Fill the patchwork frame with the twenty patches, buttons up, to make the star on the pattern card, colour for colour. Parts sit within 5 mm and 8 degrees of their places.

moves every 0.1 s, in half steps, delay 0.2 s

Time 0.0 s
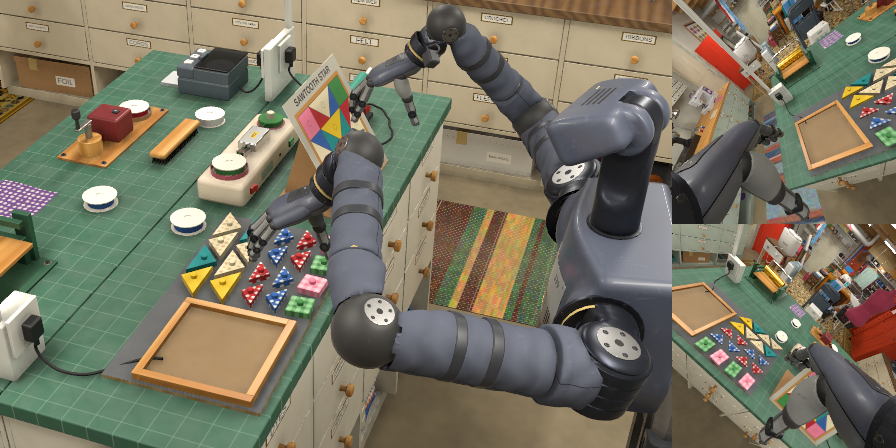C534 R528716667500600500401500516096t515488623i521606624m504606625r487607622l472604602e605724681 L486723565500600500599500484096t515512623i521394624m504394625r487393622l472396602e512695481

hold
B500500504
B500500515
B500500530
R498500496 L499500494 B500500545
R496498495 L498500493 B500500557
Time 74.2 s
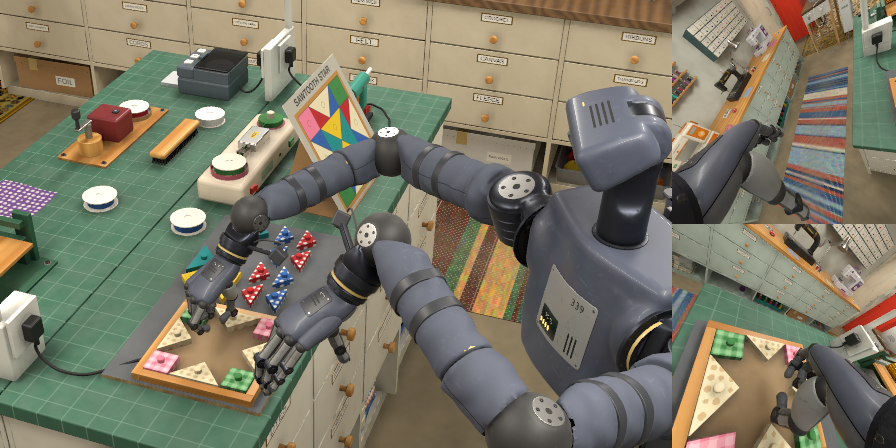C534 R450785597499600500426499433012t517528606i517566608m506544574r490540566l478539560e537724656 L491723496500600500594500534096t515512623i521394624m504394625r487393622l472396602e555695437

R539510619
R533516597
R523520567
R513518537
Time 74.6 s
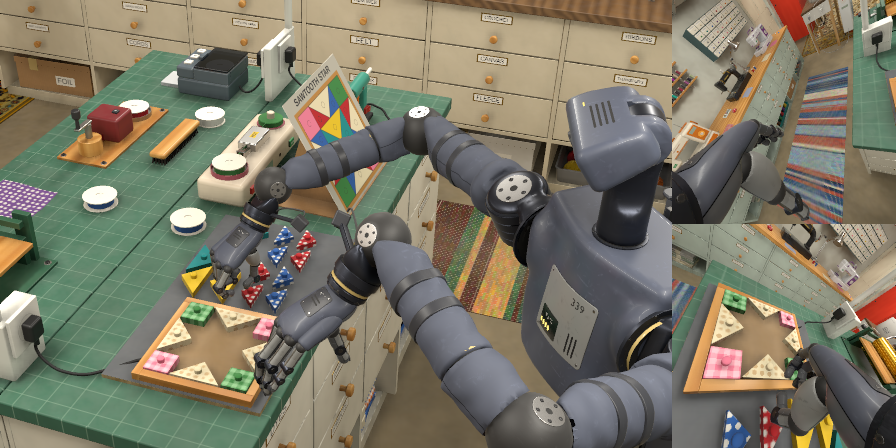C534 R458787623499600500425499434012t517528606i517566608m506544574r490540566l478539560e550719663 L491723496500600500594500534096t515512623i521394624m504394625r487393622l472396602e555695437

hold
R500502503
hold
R500500500500502500500
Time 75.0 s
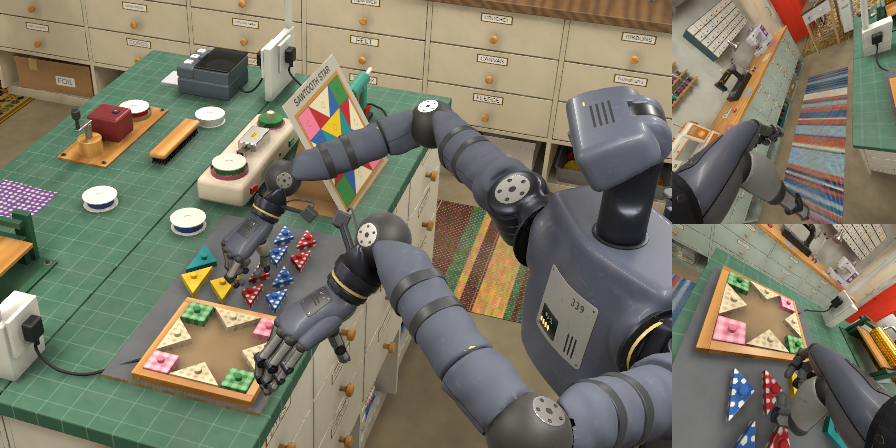C534 R461790630499600500425499434012t517528606i517566608m506544574r490540566l478539560e551718664 L491723496500600500594500534096t515512623i521394624m504394625r487393622l472396602e555695437

hold
R501500498
hold
R501506498
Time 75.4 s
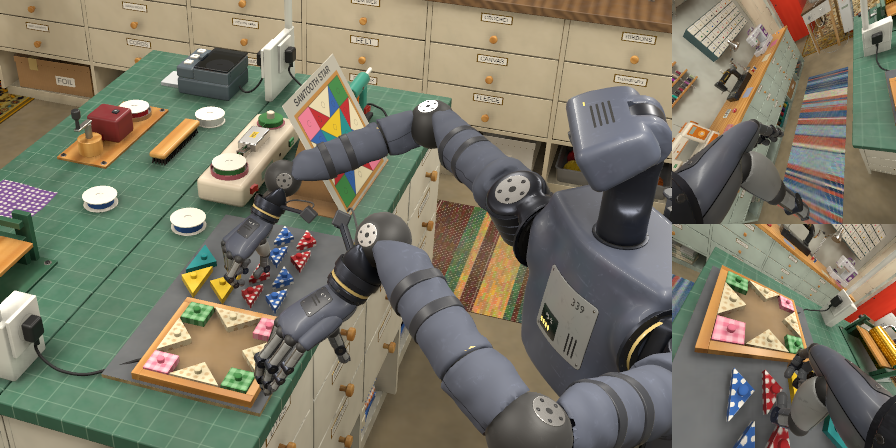C534 R461790630500600500425499434012t517528606i517566608m506544574r490540566l478539560e551718664 L491723496500600500594500534096t515512623i521394624m504394625r487393622l472396602e555695437

R500520500
R500530500
R500528500
R500518500t500505500i500495500
R500510500
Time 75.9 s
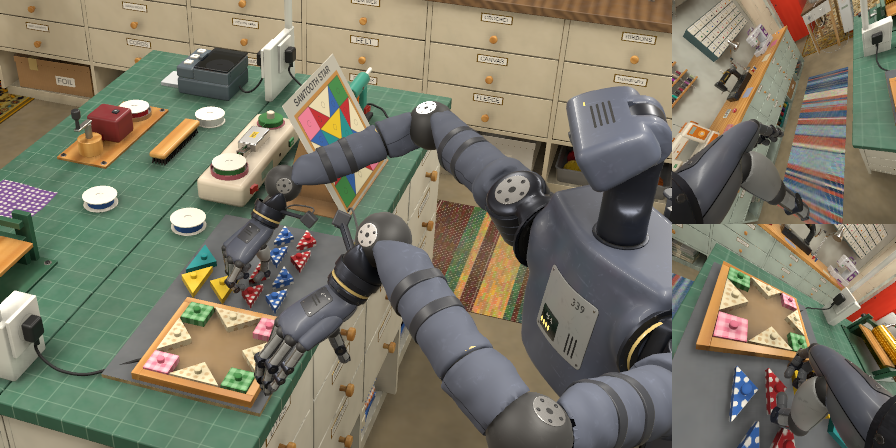C534 R461794630500600500425500434012t517528606i517566608m506544574r490540566l478539560e550719663 L491723496500600500594500534096t515512623i521394624m504394625r487393622l472396602e555695437

Ri500495500
R501502498i501495500
Ri501495500
Rt501496500i501495500
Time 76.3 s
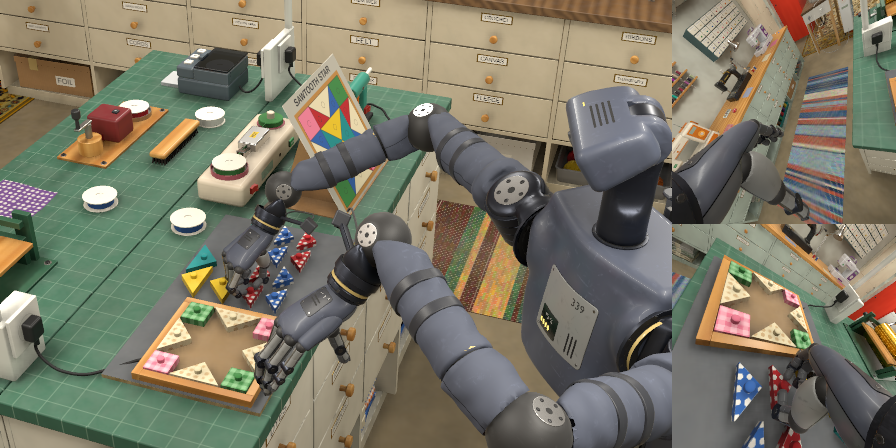C534 R461796630499600500425499434005t517532606i518561608m506544574r490540566l478539560e549719663 L491723496500600500594500534096t515512623i521394624m504394625r487393622l472396602e555695437

Rt501499499i500499499
Rt501504498i500497498m500500498r500501499l501501499
Rt501509497i501494496m500500497r500500497l501501497
Rt500509497i501492496
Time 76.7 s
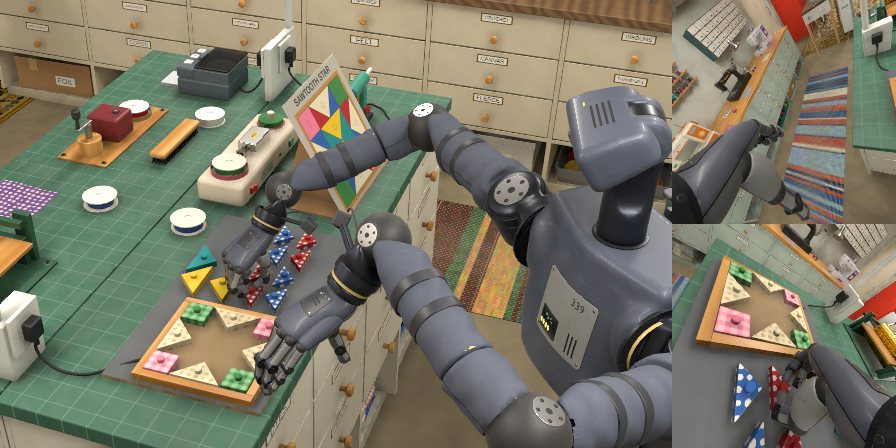C534 R461796630500600500425500434005t518530606i519558608m506544574r490540566l478539560e549719663 L491723496500600500594500534096t515512623i521394624m504394625r487393622l472396602e555695437

R500496500t501508497i502491496m500500497r500500497
R500480500t501508497m500500497r500500497l501500498
R500462497m500500497l501500498
R501454486500508500500t500508496m500500497r500500497l500500498
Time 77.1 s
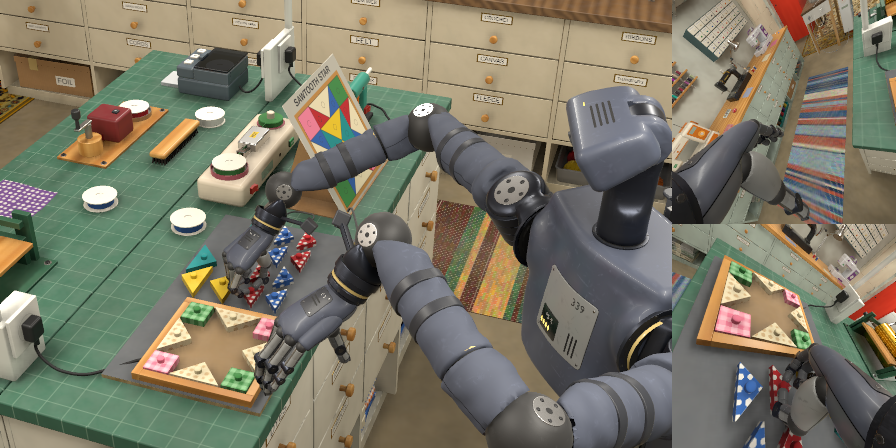C534 R461796630500600500425500434002t518533606i519557608m506544570r490540562l479540557e550719664 L491723496500600500594500534096t515512623i521394624m504394625r487393622l472396602e555695437

R504456471500518500500i501490495m500500497r500500497l500500498
R507468450501530498500
R509482434501538498500t501508496i501490494m500500497r500501497l500501498
R509492424500544500500
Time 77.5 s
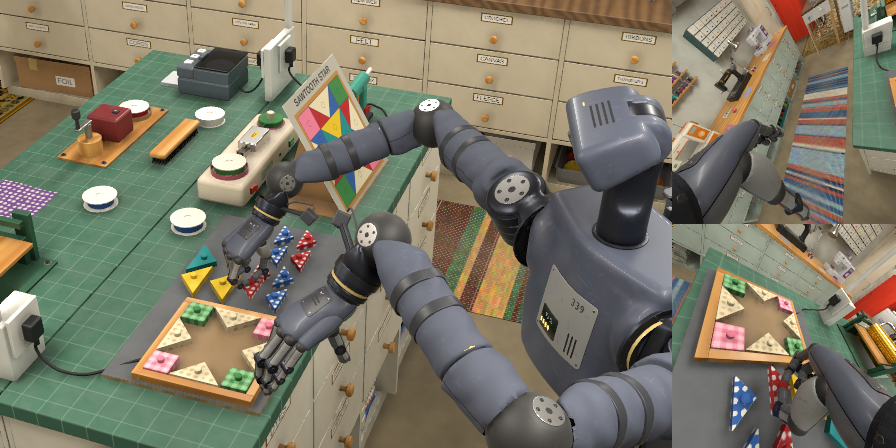C534 R461787626500600500419500441002t517534606i519557608m506544566r490540559l479540554e553717665 L491723496500600500594500534096t515512623i521394624m504394625r487393622l472396602e555695437

R508498422500546500500
R508498422500546500500m500501498r499501499l500501499
R508502419500550500500
R508506416499552502500e440528470
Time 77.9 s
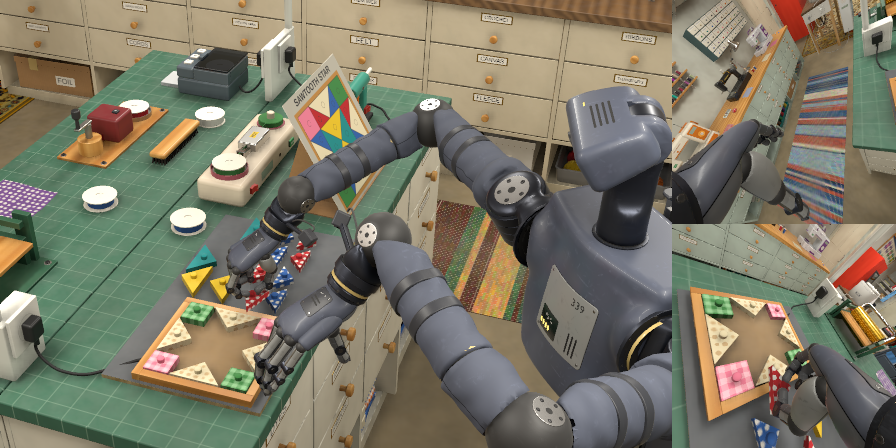C534 R464785610501600501405501469002t518534606i518557608m506544564r490541557l479541552e549719663 L491723496500600500594500534096t515512623i521394624m504394625r487393622l472396602e555695437

R505508429499544502500r500502499l500501499
R503508450499530502500
R503510475500516500500
R502504491
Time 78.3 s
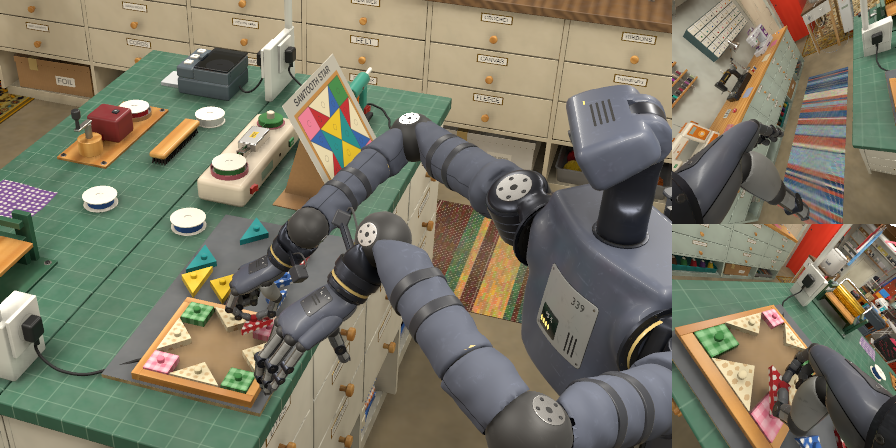C534 R465787594500600500400500501003t518534606i518557608m506545563r490542556l478542551e538725657 L491723496500600500594500534096t515512623i521394624m504394625r487393622l472396602e555695437

hold
hold
R500510500500498500500
R499520502500496500500
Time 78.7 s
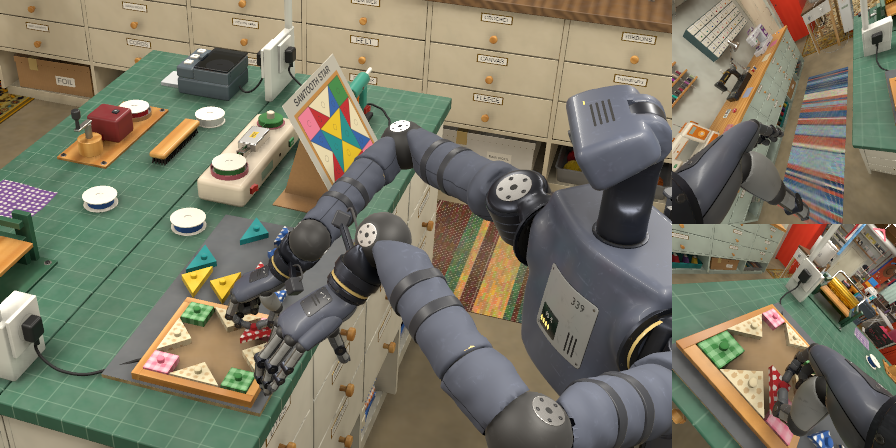C534 R465787592500600500400500506003t518534606i518557608m506545563r490543556l478542551e537725656 L491723496500600500594500534096t515512623i521394624m504394625r487393622l472396602e555695437

R502524501
R502522501500498500500
R506518499
R507512500
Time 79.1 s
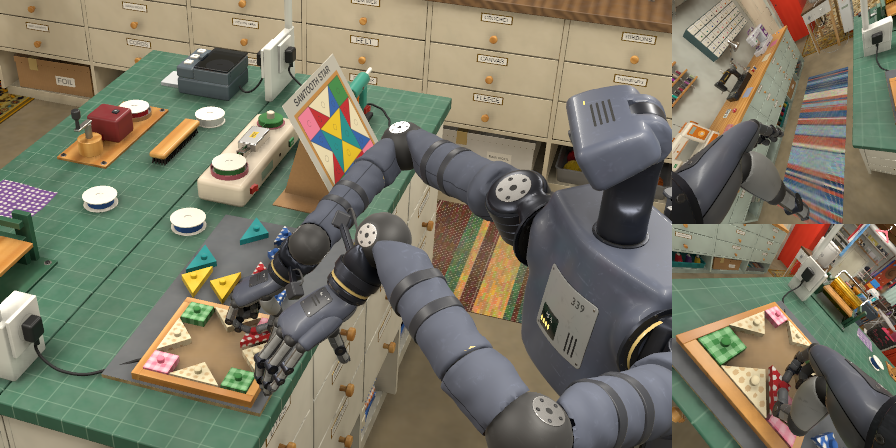C534 R465791592500600500400500504003t518534606i518557608m506545563r490543556l478542551e537726656 L491723496500600500594500534096t515512623i521394624m504394625r487393622l472396602e555695437

R506508499
R504508501
hold
hold
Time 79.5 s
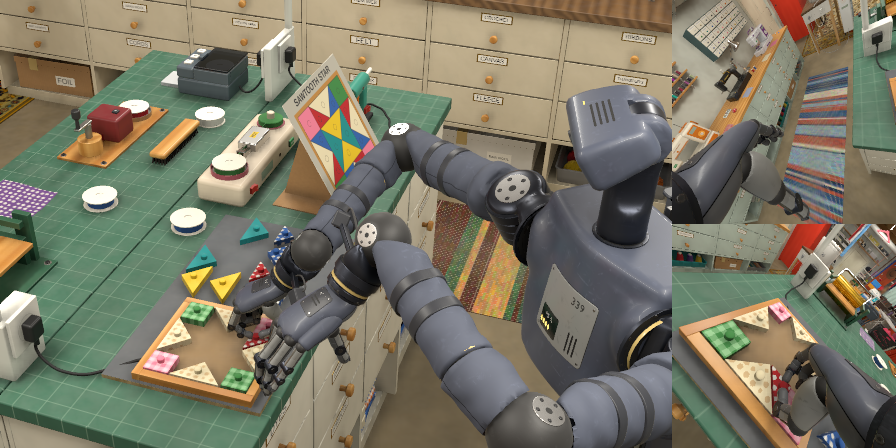C534 R466794592500600500400500504003t518534606i518557608m506545563r490543556l478542551e537727656 L491723496500600500594500534096t515512623i521394624m504394625r487393622l472396602e555695437

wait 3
R500502500
hold
hold
Rt500504498i501495497
Rt500500501i500499500
Rt500498500i500501500
Rt500497500i500503500
Rt500496501i499504500
Rt500496500i499504500
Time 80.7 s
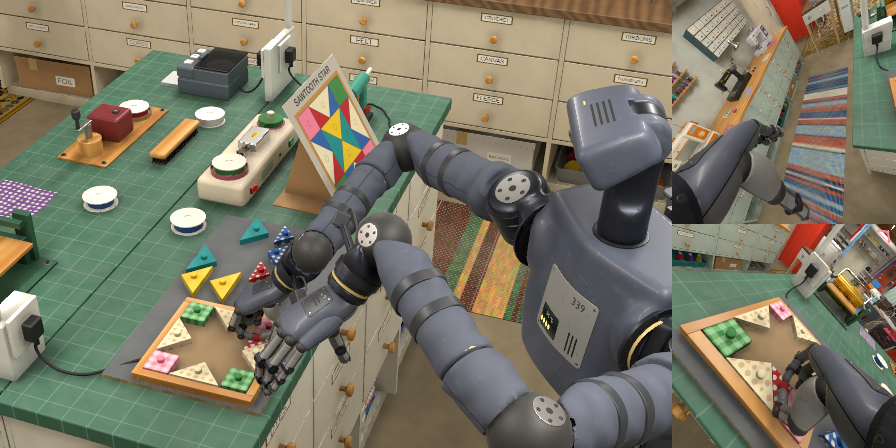C534 R467794593500600500400500504005t518532606i518559608m506545563r490543556l478542551e537727656 L491723496500600500594500534096t515512623i521394624m504394625r487393622l472396602e555695437

Ri499504500
hold
Rt500501500
R500498500i500502501
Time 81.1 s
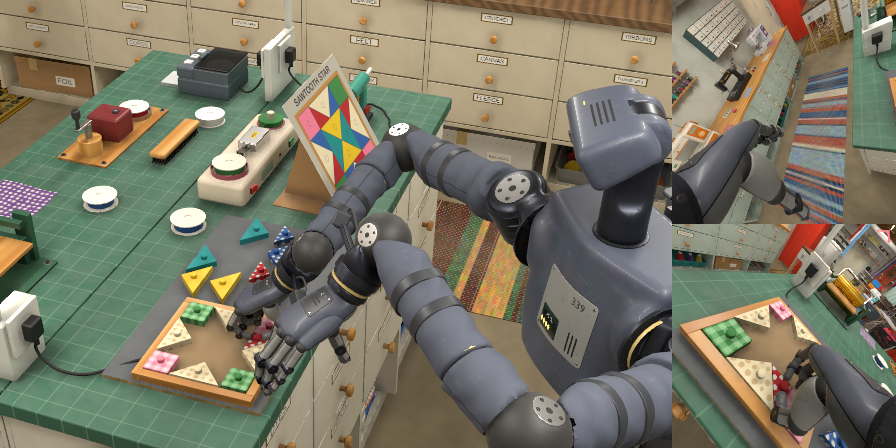C534 R467795593500600500400500504011t518528606i518563608m506545563r490543556l478542551e537727656 L491723496500600500594500534096t515512623i521394624m504394625r487393622l472396602e555695437

R500490500
R500476500i500501501
R503464510t500498500i500502500m500499505r500498504l501498503
R508460523m500499506l501497504
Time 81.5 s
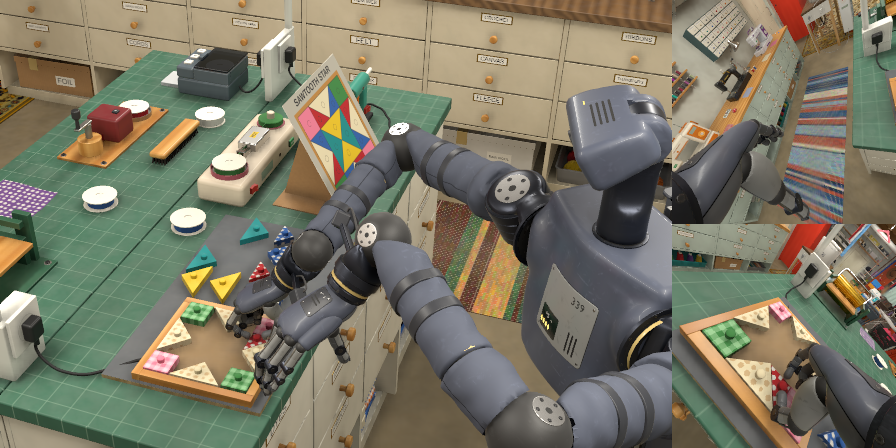C534 R466792593500600500400500504010t518529607i518564609m506545563r490543556l478542551e538726657 L491723496500600500594500534096t515512623i521394624m504394625r487393622l472396602e555695437

R514466548m500500506r500498507l500498504
R521478576m500500506r500500504l501498504
R528490600498502499500m500500505r500500503
R534494612m500499504r500500502l501499503
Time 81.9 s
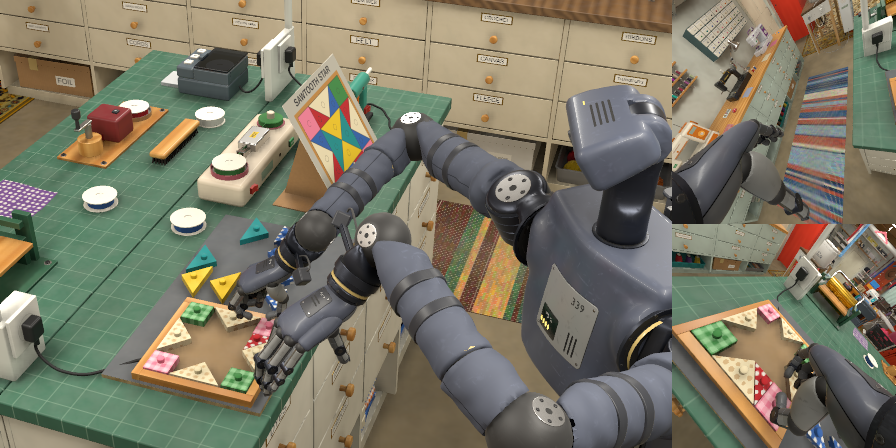C534 R469786602500600500400500504013t518528607i518566608m506544570r490541562l478539555e546720662 L491723496500600500594500534096t515512623i521394624m504394625r487393622l472396602e555695437

R534496618500502500500r500500502
R533498619m500500501r500500502e586456519
R533500619m500500501r500500502l500500501
R534504618500502500500
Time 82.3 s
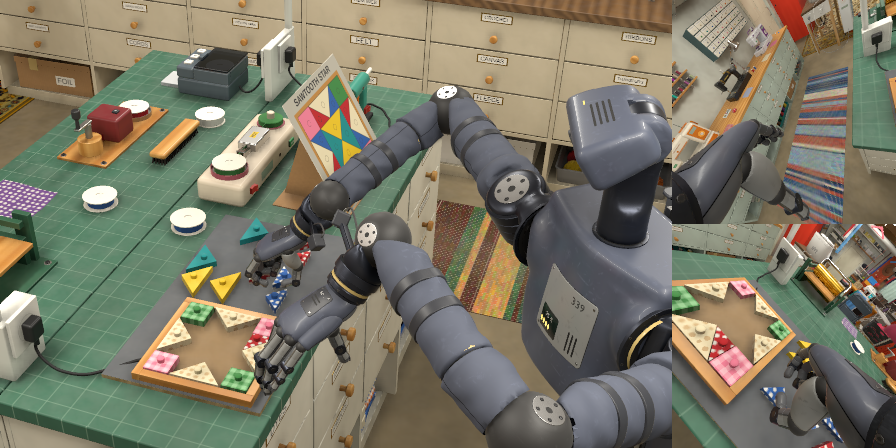C534 R476785627500600500400500505012t518528607i518566608m506543573r490541564l479538558e564710668 L491723496500600500594500534096t515512623i521394624m504394625r487393622l472396602e555695437

R532508614r500499501l500501501
R530510607i500500499
R524514588e526482499
R516520562
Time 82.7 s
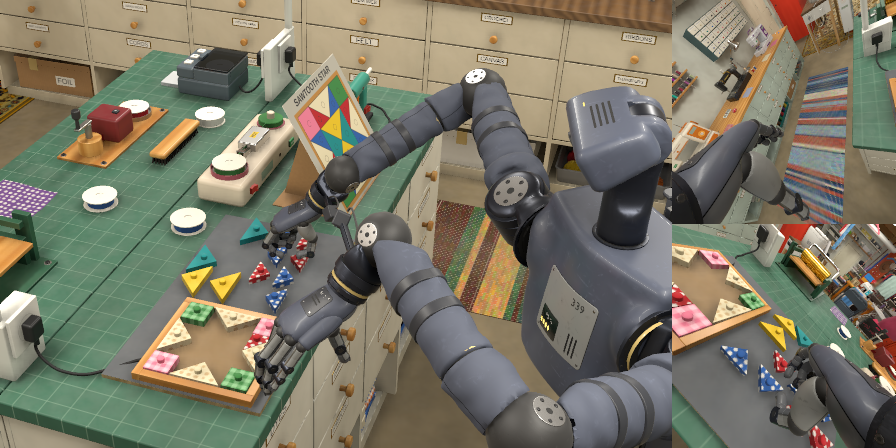C534 R483786651500600500400500506012t518528607i518566608m506543574r490540566l479539559e576701668 L491723496500600500594500534096t515512623i521394624m504394625r487393622l472396602e555695437

R509518534
R505510514
R500502503
hold
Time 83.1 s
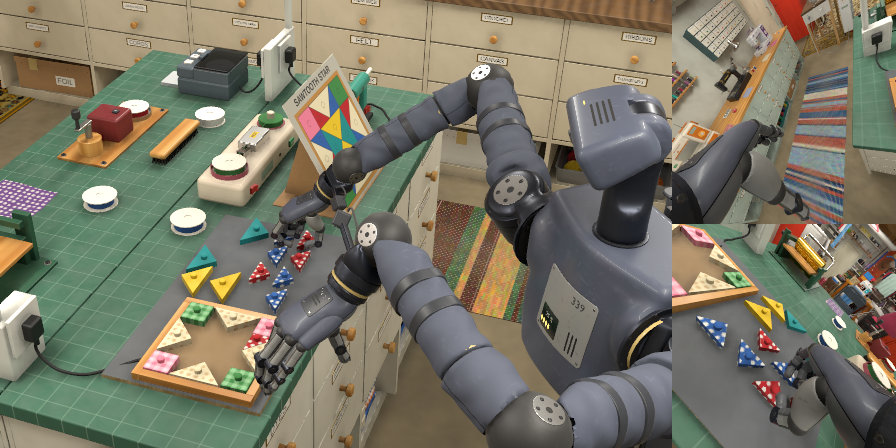C534 R485790660500600500400500506012t518528607i518566607m506543574r490540566l479539559e578701668 L491723496500600500594500534096t515512623i521394624m504394625r487393622l472396602e555695437

hold
hold
hold
R500498497
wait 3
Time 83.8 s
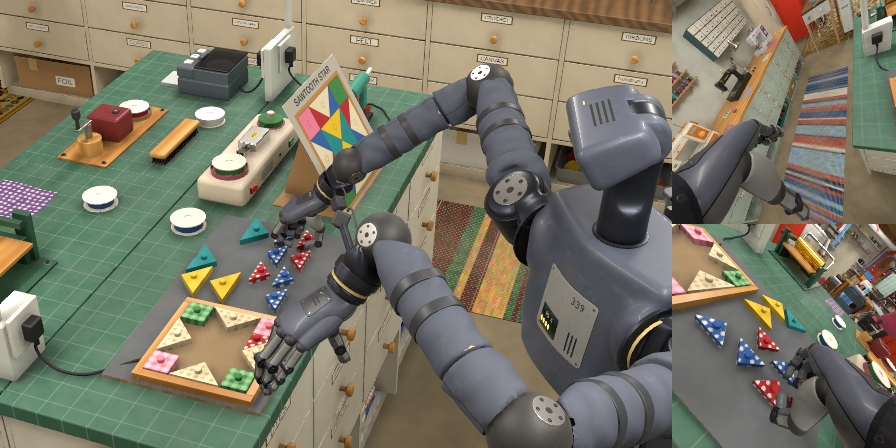C534 R485790660500600500400500506012t518528607i518566607m506543574r490540566l479539559e578701668 L491723496500600500594500534096t515512623i521394624m504394625r487393622l472396602e555695437

R500514500500502500500
R501528498
R501532498
R500524500t500504500i500496500
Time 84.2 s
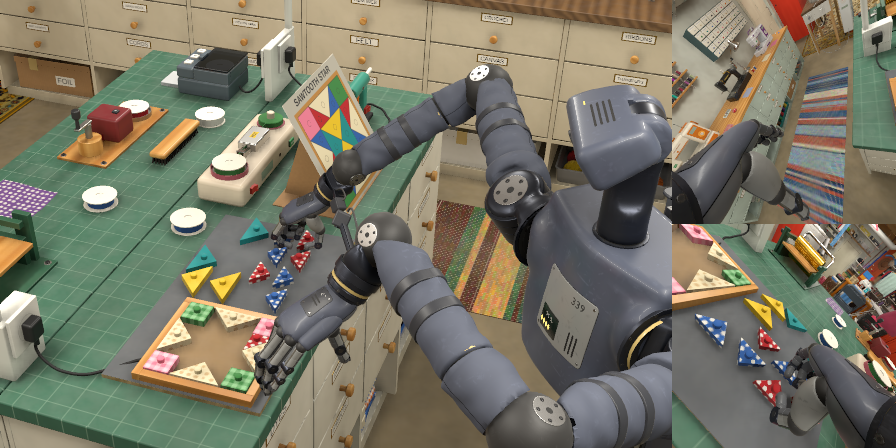C534 R485792660500600500400500507012t518528607i518566607m506543574r490540566l479539559e576702668 L491723496500600500594500534096t515512623i521394624m504394625r487393622l472396602e555695437

R500514500t500505500
R500508500i500495501
Ri501495500
Ri501495500
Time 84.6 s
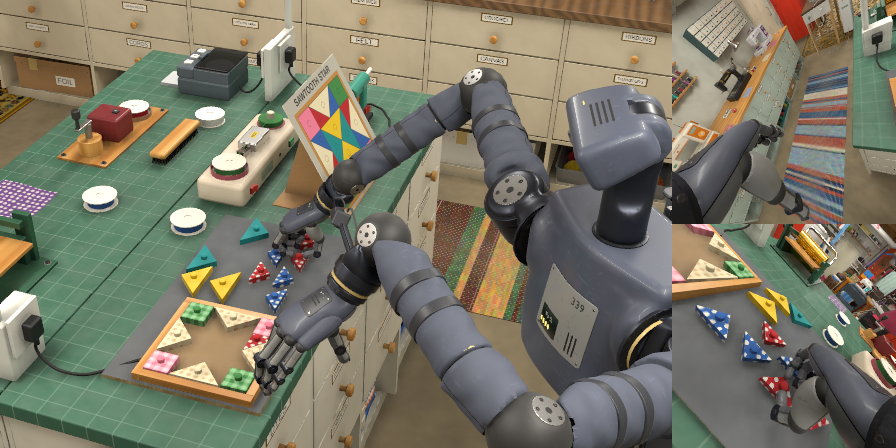C534 R485796660500600500400500507006t518532607i518563608m506543574r490540566l479539559e575703668 L491723496500600500594500534096t515512623i521394624m504394625r487393622l472396602e555695437

Rt500497500i501495500
Rt500498500i499500500
Rt500503498i500498498m500500499r500500499l500500499
Rt500508497i501495497m500500497r500500497l500500497
Rt501509496i502492496
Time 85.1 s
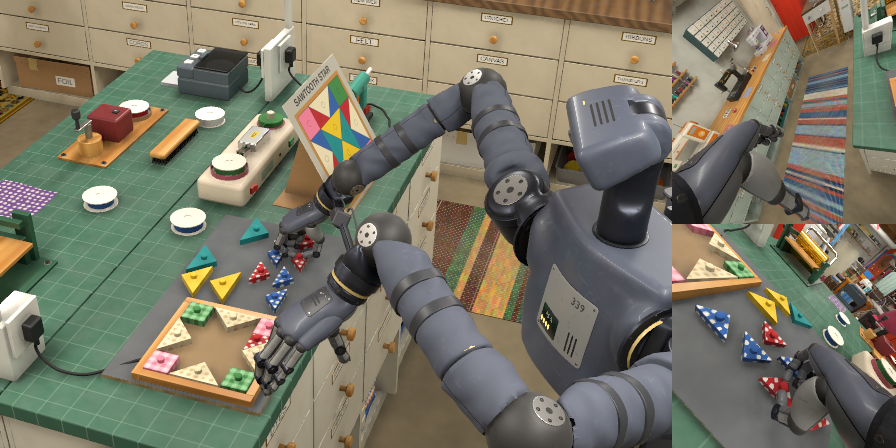C534 R485796660500600500400500507006t518530607i518558608m506543574r490540566l479539559e575703668 L491723496500600500594500534096t515512623i521394624m504394625r487393622l472396602e555695437

Rm500500497r500500497l501501497
R500490500t501508496i501491496m500500497r500500497l501501498
R501472498m500500497r500500497l501501498
R496456492500496500500m500500497r500500497l500500498
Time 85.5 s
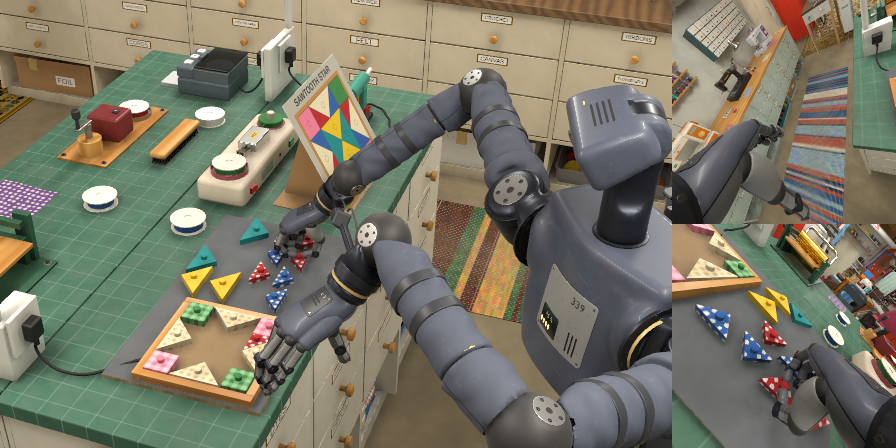C534 R485796660500600500400500507002t518533606i519558607m506544571r490540563l479540556e575703668 L491723496500600500594500534096t515512623i521394624m504394625r487393622l472396602e555695437

R487450480500492500500m500500497r500500497l500500498
R471458461500484500500
R453472440500474500500m500500497r500501498l500501498
R438486422500468500500
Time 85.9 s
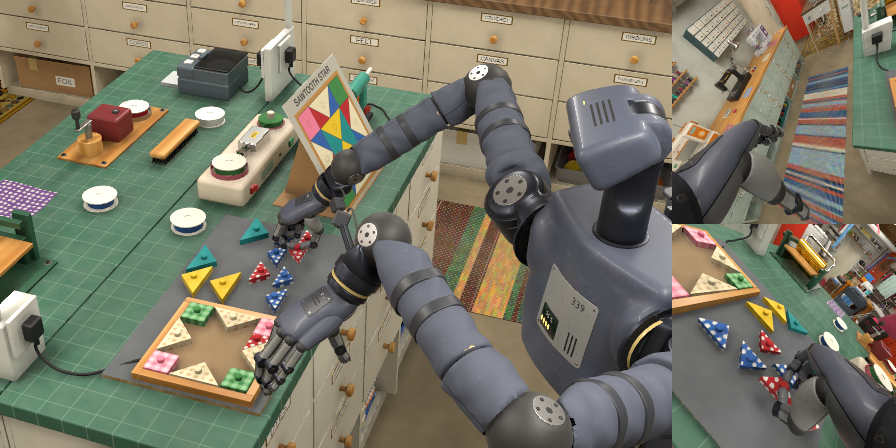C534 R483787657500600500400500503002t518534606i518558608m506544567r490540559l479540553e576701668 L491723496500600500594500534096t515512623i521394624m504394625r487393622l472396602e555695437

R431494411500464500500
R430498406500460500500t500508497m500501498r499501499l500501499
R429498405500460500500
R429498405500460500500
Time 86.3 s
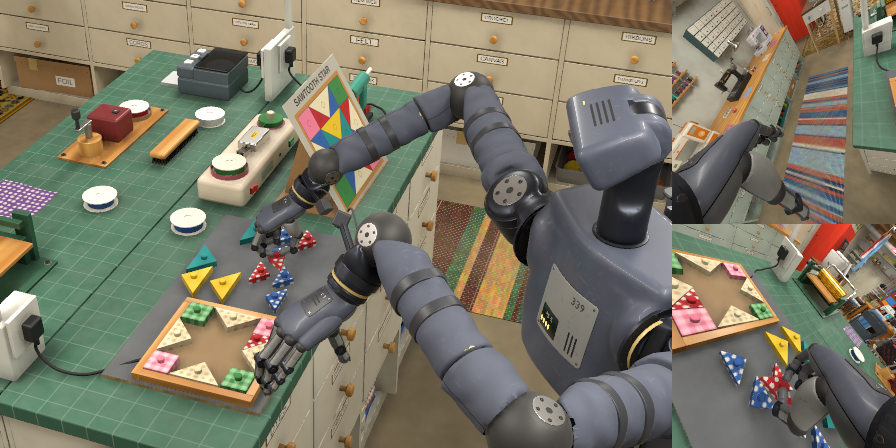C534 R470784640500600500402500478002t518534606i518558608m506544565r490541558l479541552e563709667 L491723496500600500594500534096t515512623i521394624m504394625r487393622l472396602e555695437

R427500403500460500500t501508496r500501499
R431504409499462502500
R436508415499466502500
R447512431500472500500
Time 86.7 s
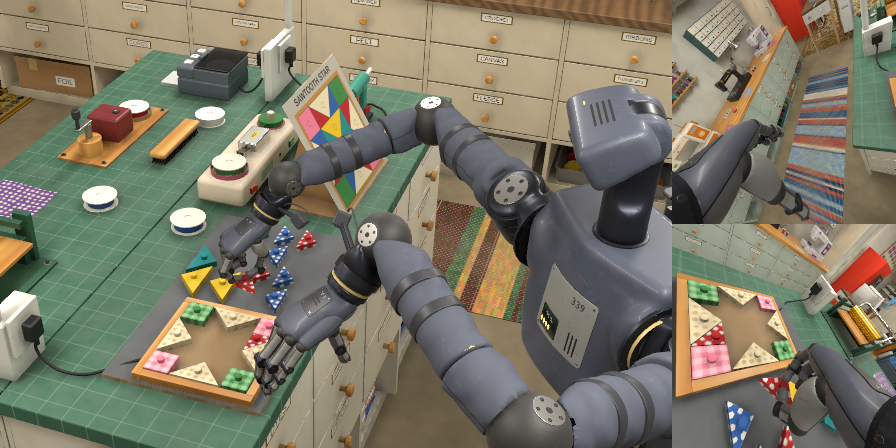C534 R455785620501600500413501450002t518534606i518558608m506545563r490542557l478542551e545721661 L491723496500600500594500534096t515512623i521394624m504394625r487393622l472396602e555695437

R464514451500480500500e452524467
R480512473500488503500
R493506490
hold
